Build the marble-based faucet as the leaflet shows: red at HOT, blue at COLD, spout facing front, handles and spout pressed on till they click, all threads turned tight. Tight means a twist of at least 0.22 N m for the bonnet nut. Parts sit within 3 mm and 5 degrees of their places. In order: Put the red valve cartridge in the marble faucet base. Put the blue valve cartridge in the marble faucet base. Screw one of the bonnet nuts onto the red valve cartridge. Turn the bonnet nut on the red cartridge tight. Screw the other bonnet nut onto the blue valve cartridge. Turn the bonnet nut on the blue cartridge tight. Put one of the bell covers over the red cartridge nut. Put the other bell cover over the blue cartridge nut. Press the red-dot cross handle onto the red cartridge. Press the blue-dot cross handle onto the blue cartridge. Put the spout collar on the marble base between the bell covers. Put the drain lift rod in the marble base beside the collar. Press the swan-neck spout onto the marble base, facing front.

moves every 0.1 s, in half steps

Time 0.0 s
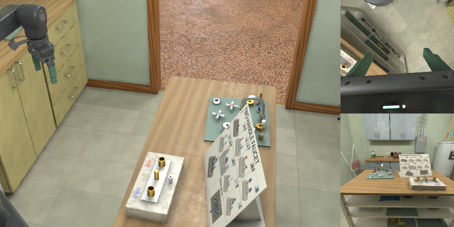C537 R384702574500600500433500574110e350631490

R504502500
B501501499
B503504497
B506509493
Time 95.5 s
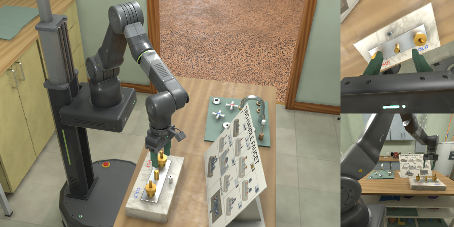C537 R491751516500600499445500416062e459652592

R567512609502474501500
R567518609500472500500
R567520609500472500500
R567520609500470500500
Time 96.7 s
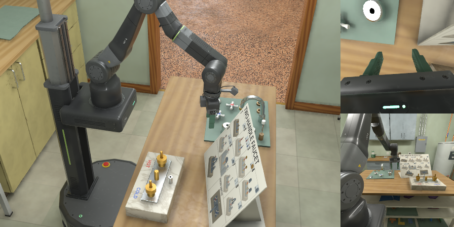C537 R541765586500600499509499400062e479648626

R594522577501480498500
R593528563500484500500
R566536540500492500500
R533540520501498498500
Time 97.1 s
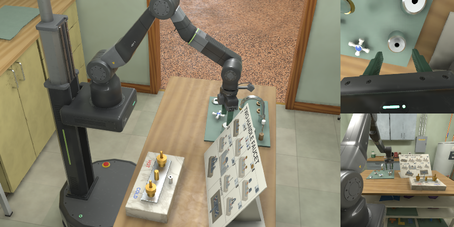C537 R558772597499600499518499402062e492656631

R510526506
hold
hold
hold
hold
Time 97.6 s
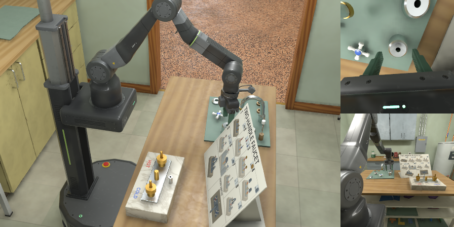C537 R559774598500600500518500402062e494658631

hold
R498500499
hold
R498498499
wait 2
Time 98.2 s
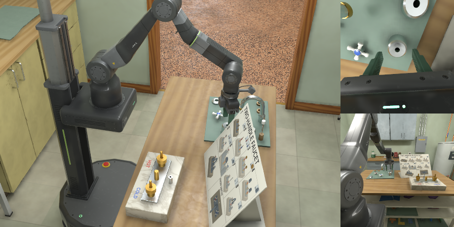C537 R559774597500600500518500402062e494658631

R499514502
R499532502
R500542500
R497542500
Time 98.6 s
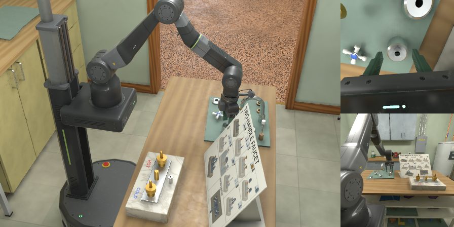C537 R559780597500600500518500402062e497661630

R497534500
R497524500
R497512500
hold
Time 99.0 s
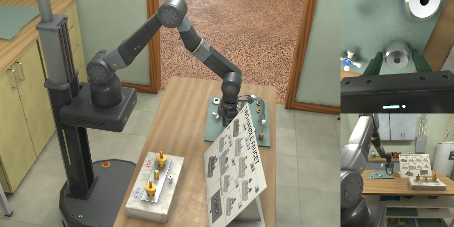C537 R559786597500600500518500402062e499664629

R499498502
R499498502500500500460
R499500502500500500460
R499500502500500500460
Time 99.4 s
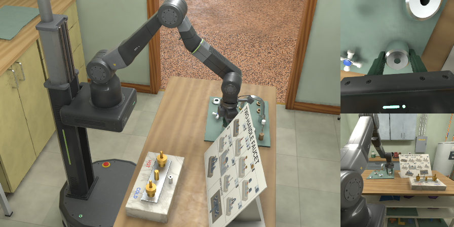C537 R559786597500600500518500402047e500664629

R499500502500500500460
R497498500500500500490
R497498500500500500490
R500498500500500500490
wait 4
R497498500
hold
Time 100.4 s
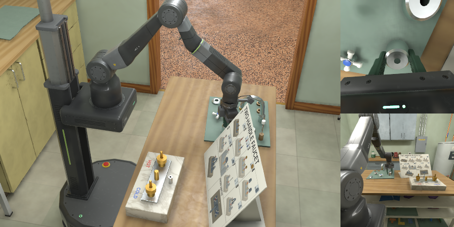C537 R559786597500600500518500402047e500664629

hold
R497484500
R493470496
R473460480
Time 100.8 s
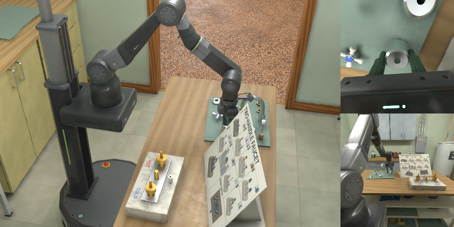C537 R558783597500600500518500402047e498662630

R451456459
R430452438
R414452425
R408452420
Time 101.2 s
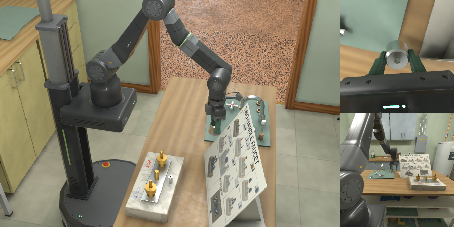C537 R544773584500600500518500402047e487653624

R407454421
R407456421
R408456420
R408456420
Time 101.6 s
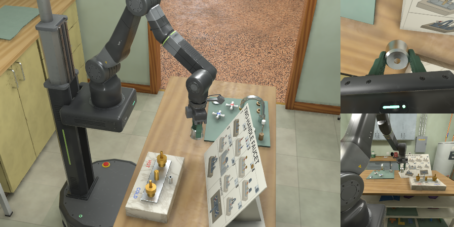C537 R521762564500600500518500402047e473646617

R408456420
R408456420
R408458420
R408462422
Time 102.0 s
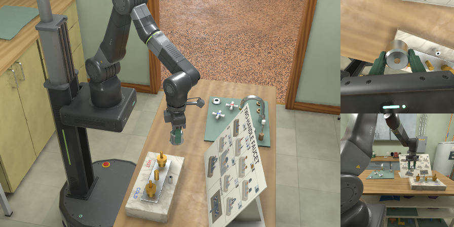C537 R501753546500600500518500402047e461643612

R415470428
R439494448
R466518472
R488518490
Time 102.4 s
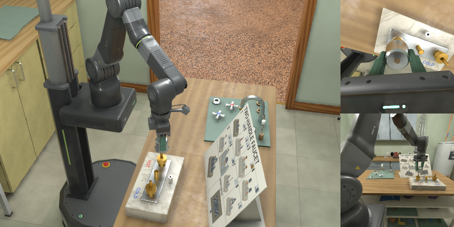C537 R489754536500600500518500402047e456643606

R496506499
hold
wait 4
R499498504
hold
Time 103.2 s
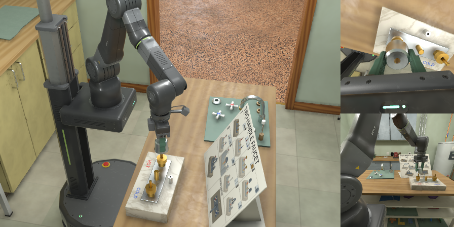C537 R489754536500600500518500402047e456644606

R500498503
hold
hold
R497514503
R497530503
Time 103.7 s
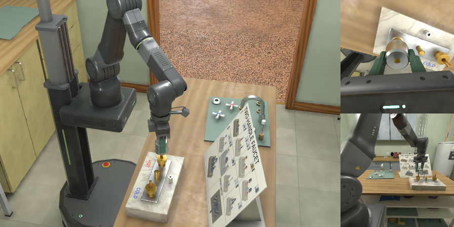C537 R489756536500600500518500402047e457644605

R499536502
R500536503
R500536503
R499536502
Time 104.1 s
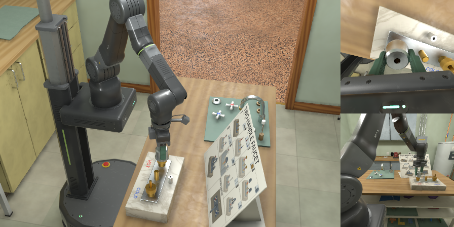C537 R489765536500600500518500402047e459647602

R497538503
R497536503
R500532503
R499526502
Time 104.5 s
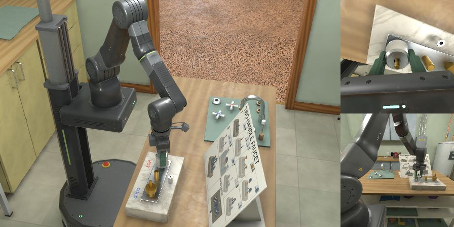C537 R489773536500600500518500402047e462650598

R499514502
hold
hold
R499498502
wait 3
R499498502500500500511
hold
hold
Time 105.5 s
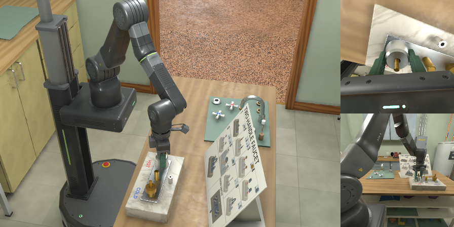C537 R489774536500600500518500402047e463651597

hold
hold
hold
R499494504
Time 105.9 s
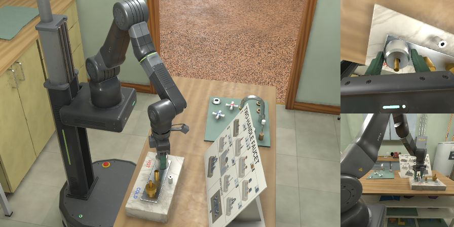C537 R489774536500600500518500402058e463651597

R499482504
R499466504
R500446503
R505426510500500500504
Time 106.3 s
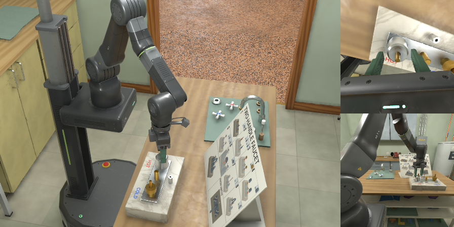C537 R490765536500600500518500402058e460648600

R518410525
R535418548
R556456573
R570496588
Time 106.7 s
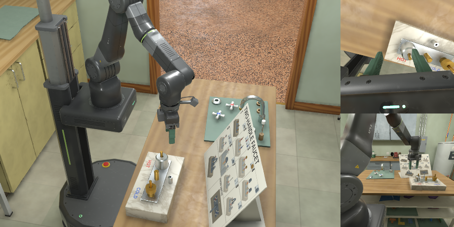C537 R499752548500600500518500402062e458641612

R574522589
R575532587
R579534586
R583530581
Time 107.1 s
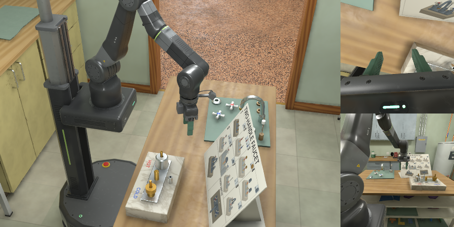C537 R515758565499600500518500402062e466642619

R590528573
R595526567
R601524560
R605518552
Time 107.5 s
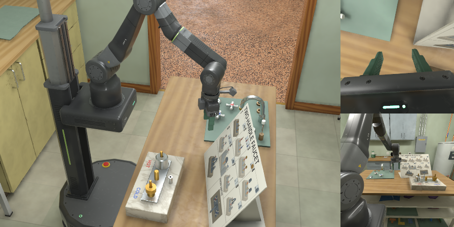C537 R539764581499600500518500402062e479648624

R610514541
R613512533
R614510526
R614510523
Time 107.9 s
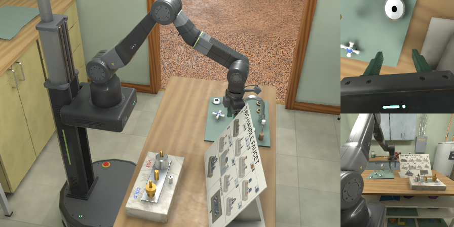C537 R561767587499600500518500402062e494659626

R611514521
R592522518
R556532511
R525530505
